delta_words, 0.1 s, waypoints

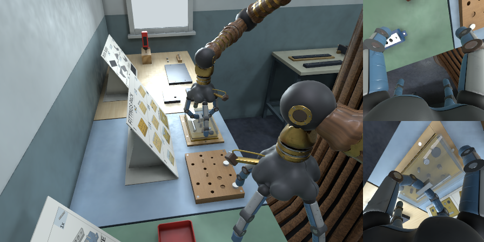R 77 614 935, -4 100 0, -99 -4 -14, 8, tips 0 -14 161, 116 0 177, 0 14 161, -116 0 177. L 203 489 350, 0 100 0, -52 0 85, 195, tips 0 110 179, 110 0 179, 0 -110 179, -110 0 179. Base. Camera 672, -1 56 83, 100 2 0

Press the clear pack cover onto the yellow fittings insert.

R down 13 near 1 tipnear 1 ccw 1 close 8t500509494i500500500m500488492r500500500 L right 0 tipaway 0 B500500500
